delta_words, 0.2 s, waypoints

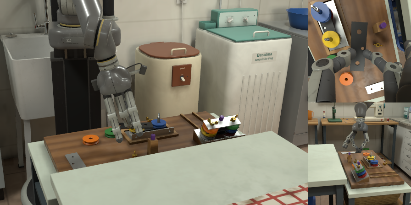R -66 517 1151, 31 95 2, 8 0 -100, 14, tips 0 -20 176, 30 104 172, 0 17 178, -30 99 175. Camera 1439, 1 37 93, 100 -3 0

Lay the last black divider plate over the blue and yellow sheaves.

R right 6 up 5 away 11 cw 14 close 14t500509496i500494503m500486495r500497501
